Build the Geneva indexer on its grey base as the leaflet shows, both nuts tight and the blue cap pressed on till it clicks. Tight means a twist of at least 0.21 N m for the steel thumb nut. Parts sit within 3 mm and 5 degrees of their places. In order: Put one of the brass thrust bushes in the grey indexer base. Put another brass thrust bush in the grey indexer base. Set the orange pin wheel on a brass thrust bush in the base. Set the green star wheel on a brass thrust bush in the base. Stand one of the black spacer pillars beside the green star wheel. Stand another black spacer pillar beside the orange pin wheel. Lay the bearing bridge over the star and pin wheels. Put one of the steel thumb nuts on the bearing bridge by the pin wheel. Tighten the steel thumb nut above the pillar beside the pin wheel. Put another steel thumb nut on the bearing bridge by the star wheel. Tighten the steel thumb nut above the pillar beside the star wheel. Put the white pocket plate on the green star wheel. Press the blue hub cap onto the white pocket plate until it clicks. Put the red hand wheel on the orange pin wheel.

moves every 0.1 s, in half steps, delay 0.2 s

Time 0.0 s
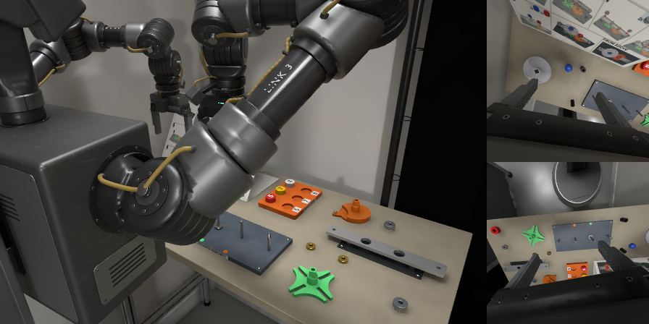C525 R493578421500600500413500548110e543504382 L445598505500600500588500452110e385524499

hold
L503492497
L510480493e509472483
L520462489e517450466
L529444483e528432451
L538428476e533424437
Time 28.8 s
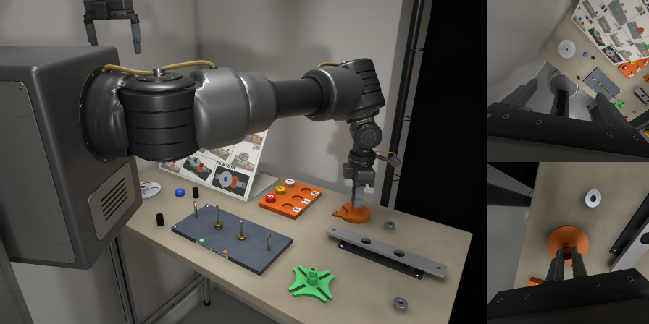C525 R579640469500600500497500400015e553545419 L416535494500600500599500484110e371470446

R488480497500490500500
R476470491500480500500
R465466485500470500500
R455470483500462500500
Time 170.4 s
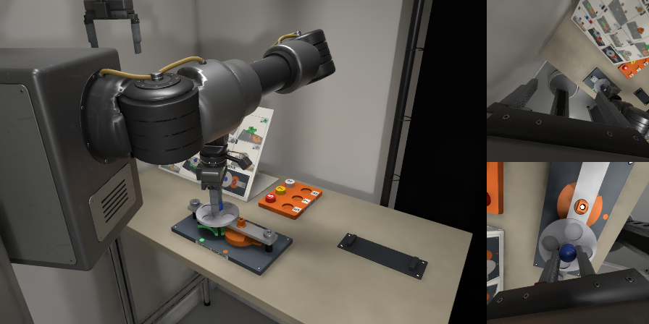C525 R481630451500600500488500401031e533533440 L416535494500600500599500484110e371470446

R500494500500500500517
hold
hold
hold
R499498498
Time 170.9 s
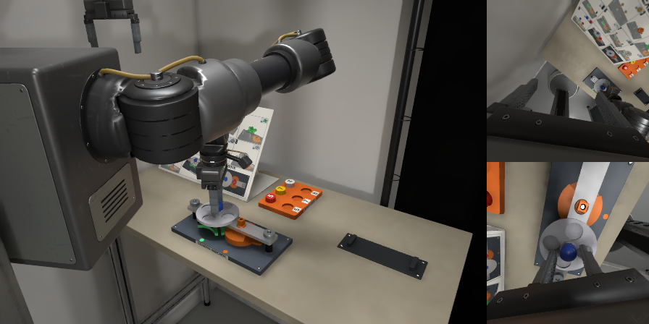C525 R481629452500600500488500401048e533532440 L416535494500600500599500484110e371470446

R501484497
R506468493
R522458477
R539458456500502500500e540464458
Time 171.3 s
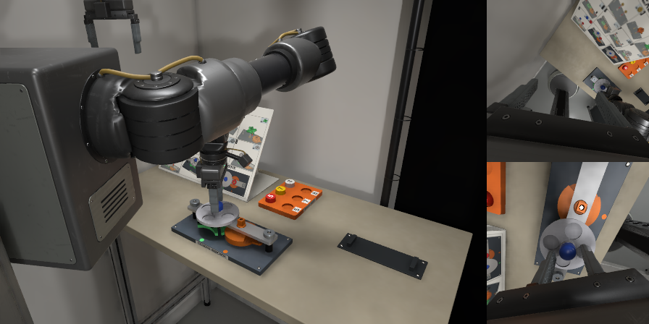C525 R481627451500600500488500401048e533531440 L416535494500600500599500484110e371470446

R560476435e564478438
R574498422500502500500e574500422
R583512416e579516409
R583516416500502500510
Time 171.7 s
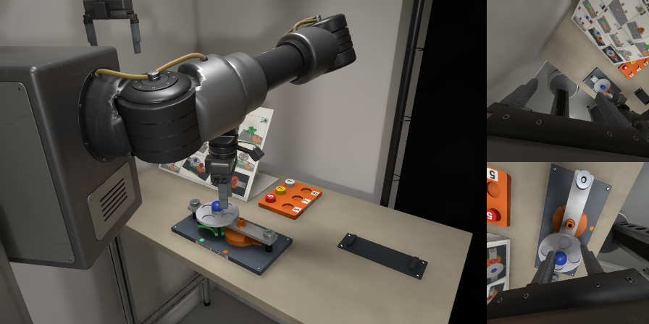C525 R490621442500600500487500401048e541525432 L416535494500600500599500484110e371470447

R574512422
R566514428e555514400
R556510439e533474423
R546508452499502498500e514446449
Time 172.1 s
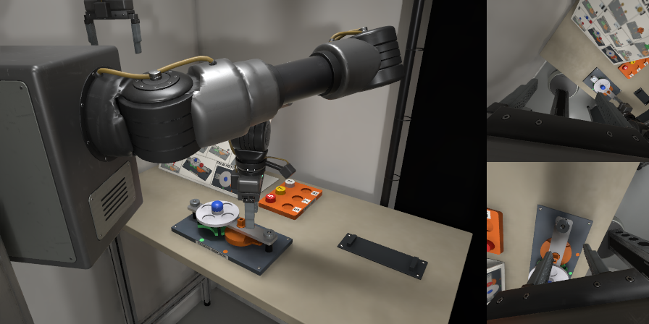C525 R505624426499600501486500401058e557529412 L416535494500600500599500484110e371470447

R540506462e510450458
R537506466
R540506462
R554510445498502501500
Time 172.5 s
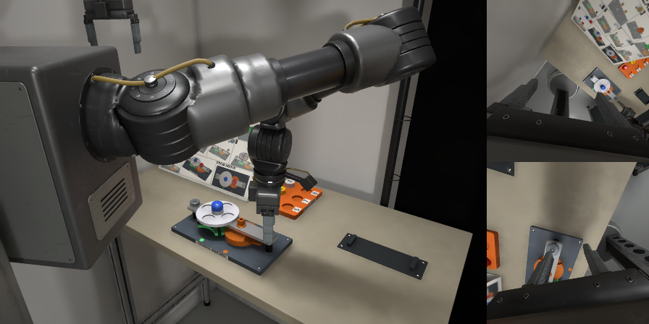C525 R514625417500600500486500401058e562523399 L416535494500600500599500484110e371470447

R568512427500502500500
R576514417
R579516413e497620295
R577516414499502498500e474588318
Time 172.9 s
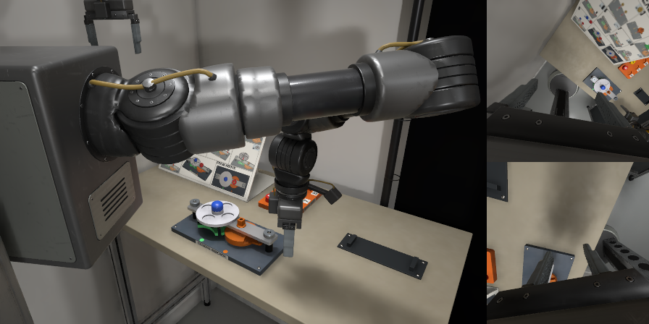C525 R526627406499600500485500401058e568531376 L416535494500600500599500484110e371470447

R581514412e462540344
R583512416498504496500e456508366
R583514416e455486382
R586514415499502498500e457464401
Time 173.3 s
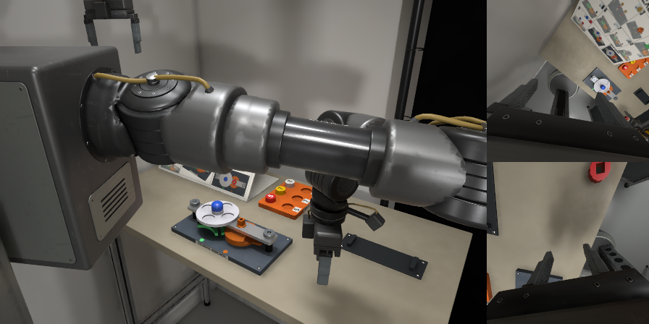C525 R541631389499600500484500401058e564549339 L416535494500600500599500484110e371470447

R584516415e463448423
R579520422499502498500e472444443
R568526432e478458462
R548528452e487480475
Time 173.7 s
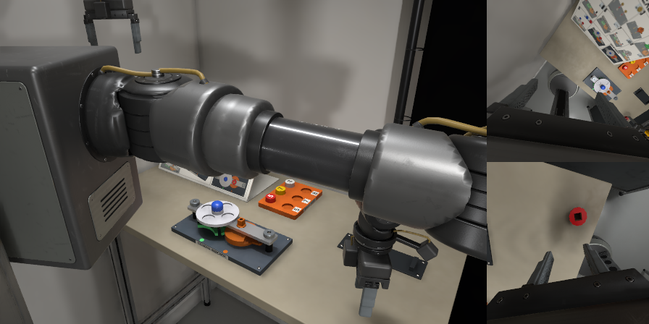C525 R557634372499600500483500402058e556543318 L416534494500600500599500484110e371470447

R529528471
R513520490
hold
hold
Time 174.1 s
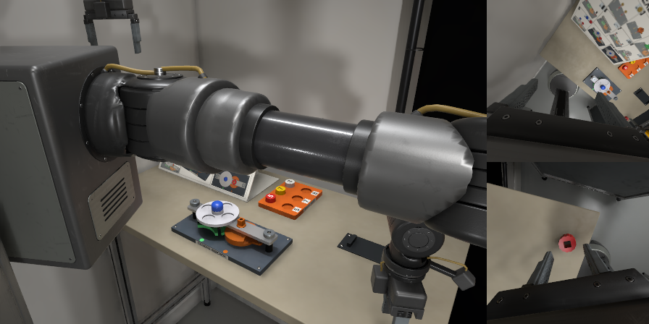C525 R565639364499600500482500402058e553538313 L416535494500600500599500484110e371470447

hold
hold
R502508499502504499500
R502518499502506499500
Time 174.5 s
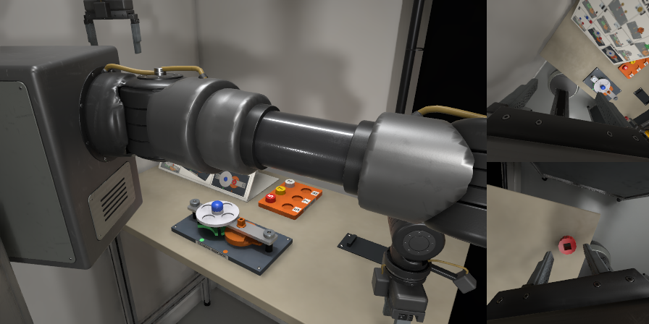C525 R566640364500600500482500402058e553539314 L416535494500600500599500484110e371470447

R502528499
R500534500500502500500
R500532500
R500524500
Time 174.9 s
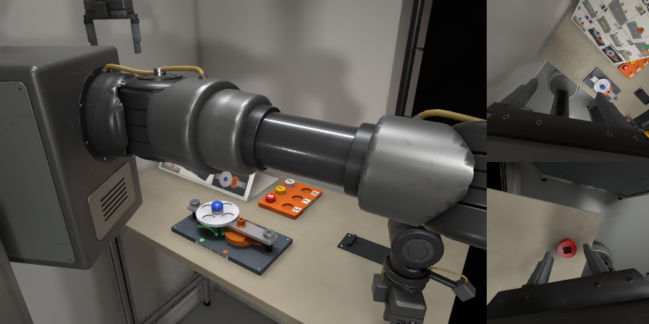C525 R566644363500600500479500402058e553540314 L416535494500600500599500484110e371470447

R500512500
hold
hold
R500498500500500500460
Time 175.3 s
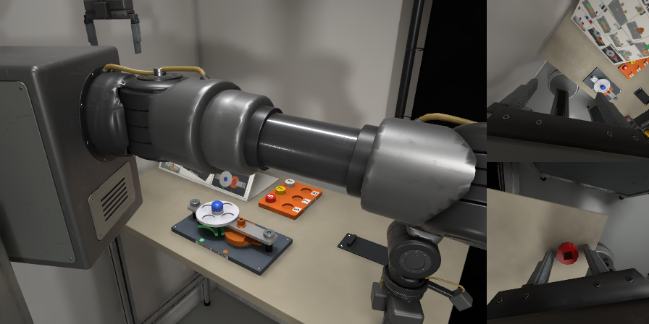C525 R566648363500600500479500402058e555541316 L416535494500600500599500484110e371470447

R500498500500500500460
R500500500500500500460
R500500500500500500460
R500500500500500500462
hold
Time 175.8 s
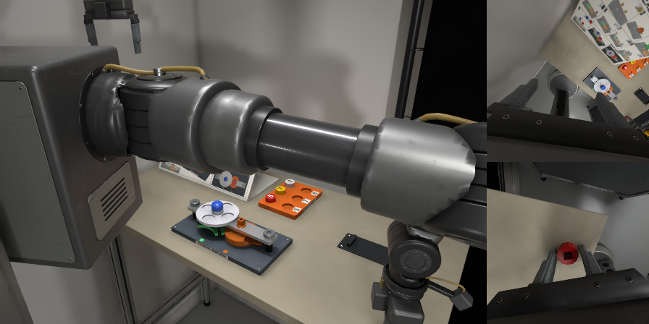C525 R566648363500600500479500402038e555541316 L416535494500600500599500484110e371470447

R498498501
R495484504
R488470512500502500500
R471458529500506500500e502494505
R453454550500508500500e512500521
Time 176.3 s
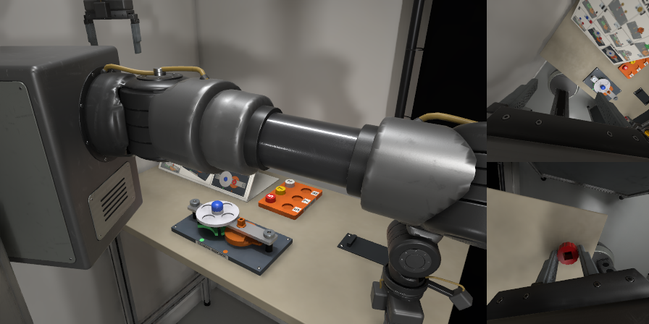C525 R566647364500600500479500402037e555541316 L416535494500600500599500484110e371470447

R436458571500512500500e525502546
R425468582498514501500e540504568
R423476586498514501500
R422478588500514500500
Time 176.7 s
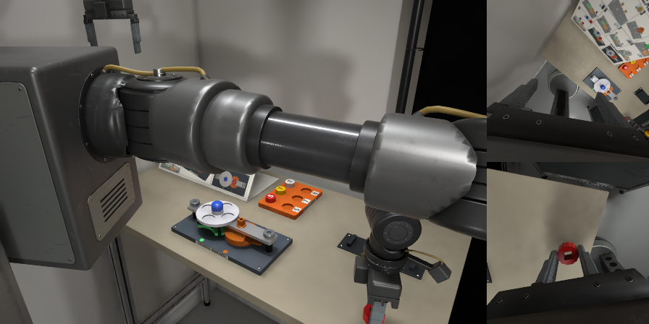C525 R558639372500600501474501404037e557540319 L416535494500600500599500484110e371470447

R420478589500514500500
R421478587501514502500
R421478587501514502500
R420480585501514502500
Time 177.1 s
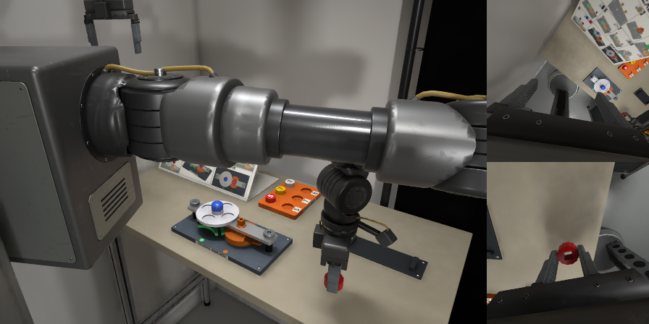C525 R542634390501600500464500407037e565541340 L416535494500600500599500484110e371470447

R419480588498514501500
R419478588498514501500e493492668
R418478590500514500500e477470671 Le500500500
R419478587500514500500e461450665
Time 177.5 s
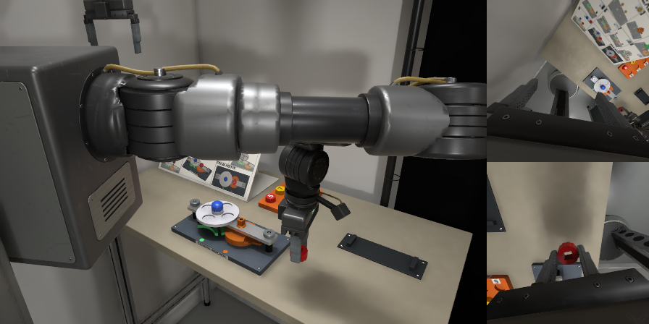C525 R527630406500600500456500410037e569542368 L416535494500600500599500484110e371470447

R420478585500516500500e448446656
R424480583500516500500e440456637
R428488579500514500500
R434498572501510502500
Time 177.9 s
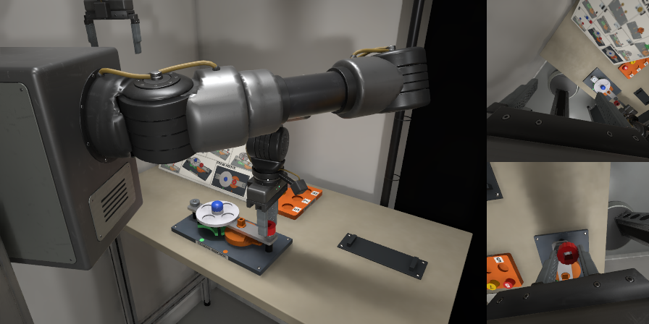C525 R511626424500600500447500415037e562535402 L416535494500600500599500484110e371470447

R453510550501508502500
R471518529
R490514511
R497506503
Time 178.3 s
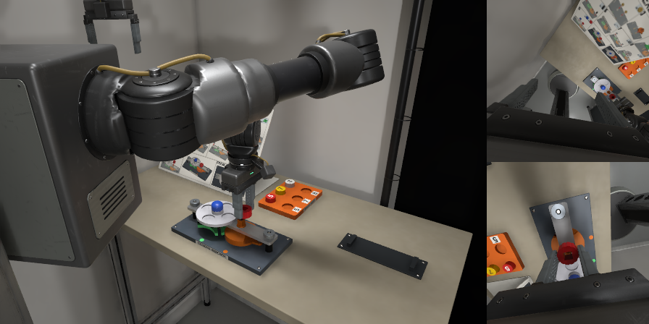C525 R498625438500600500441500419037e551532421 L416535494500600500599500484110e371470447

hold
hold
hold
R500504500
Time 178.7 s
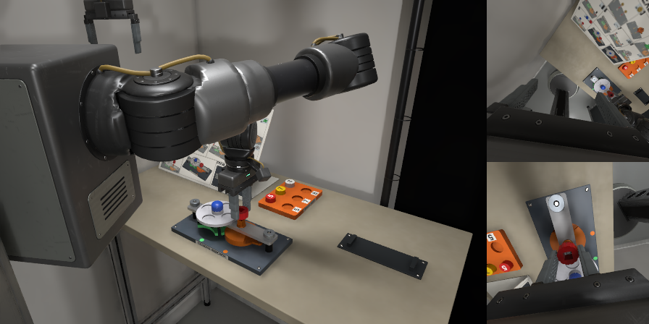C525 R497627439500600500440500420037e549533423 L416535494500600500599500484110e371470447

R502508499500498500500
R502514499
R500514500
R500514500
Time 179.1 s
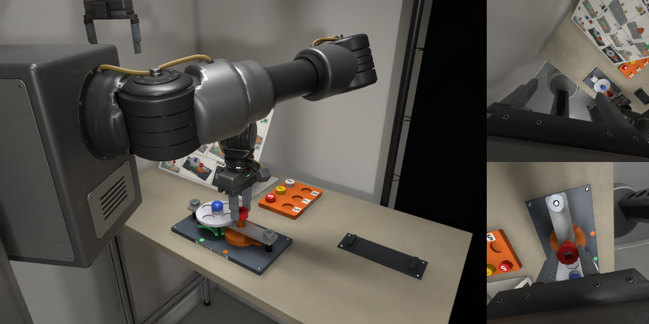C525 R497628439500600500441500420037e550534423 L416535494500600500599500484110e371470447

R500512500
R500508500
hold
hold
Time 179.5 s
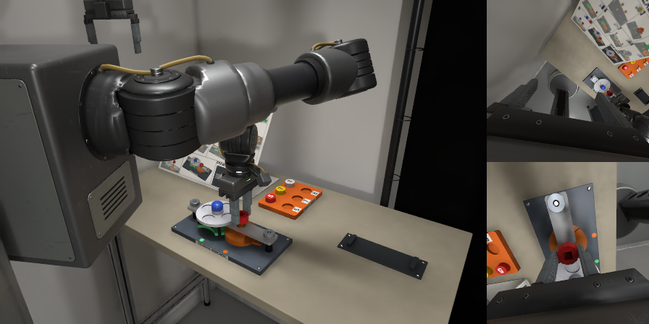C525 R497631439500600500441500419037e550536424 L416535494500600500599500484110e371470447

hold
R499510498
R499518498
R499516498
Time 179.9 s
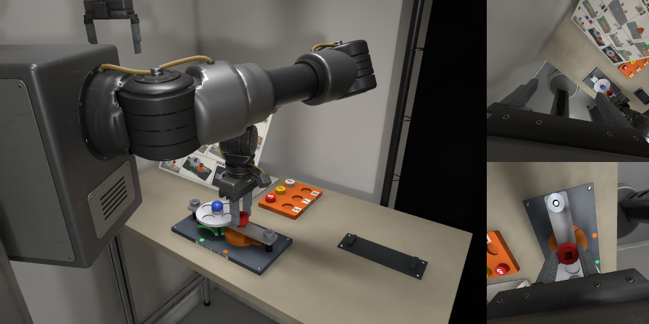C525 R497631439500600500441500419037e550536424 L416535494500600500599500484110e371470447

R500508500
hold
hold
R500500500500500500517
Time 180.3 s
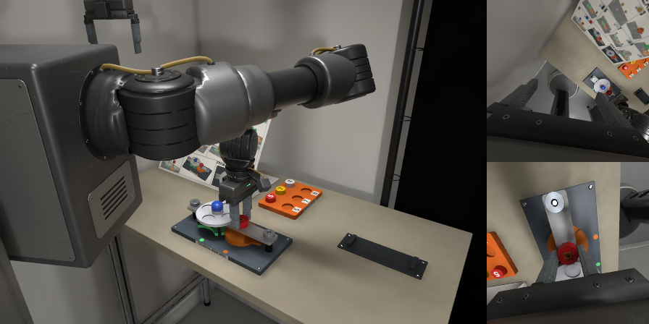C525 R497634439500600500441500419037e549538424 L416535494500600500599500484110e371470447

hold
hold
hold
hold
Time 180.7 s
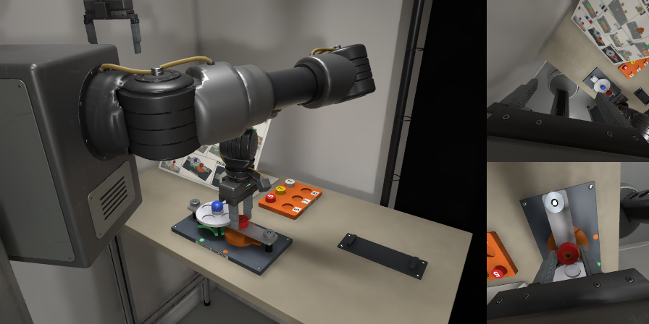C525 R497634439500600500441500419051e549538424 L416535494500600500599500484110e371470447

hold
R500494500
R500482500
R500462500
R498444501e500454496
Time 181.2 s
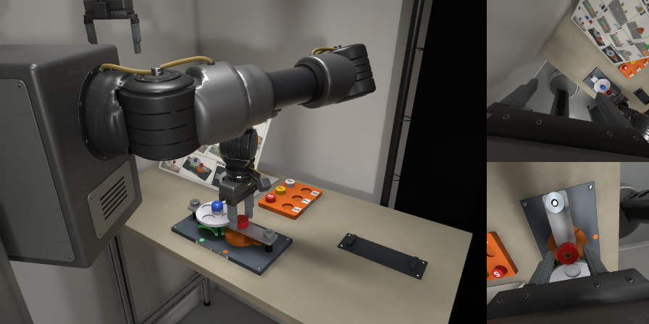C525 R497633439500600500441500419054e549538424 L416535494500600500599500484110e371470447

R498426501e500438491
R499412498e495414489
R499410498e495416485
R500418500e495424480
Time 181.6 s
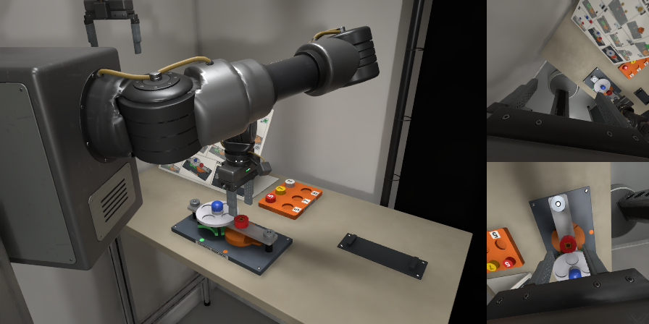C525 R497621440500600501441500419054e550530423 L416535494500600500599500484110e371470447

R500438500e498450481
R500456500e499470487
R500472500e498480492
Re498490496
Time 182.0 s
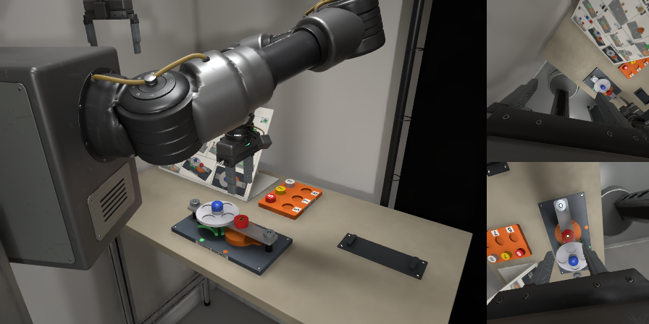C525 R497606439500600500441500419054e549516419 L416535494500600500599500484110e371470447

hold
hold
hold
hold
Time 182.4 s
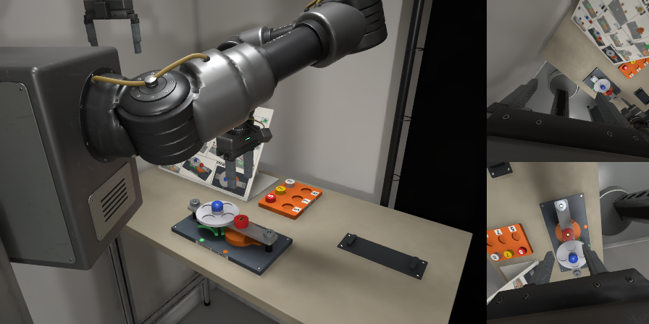C525 R497604439500600500441500419054e549513418 L416535494500600500599500484110e371470447

hold
hold
hold
hold
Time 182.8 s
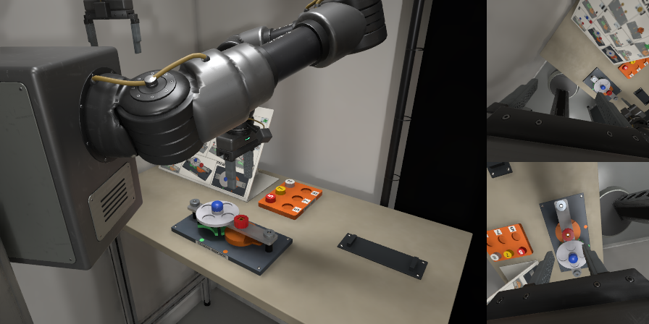C525 R497604439500600500441500419054e549513418 L416535494500600500599500484110e371470447

hold
hold
hold
hold
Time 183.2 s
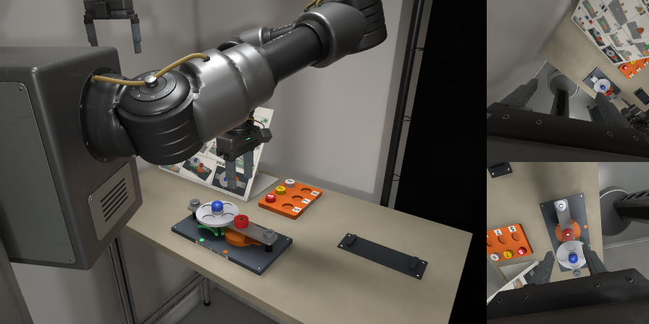C525 R497604439500600500441500419054e549513418 L416535494500600500599500484110e371470447

done
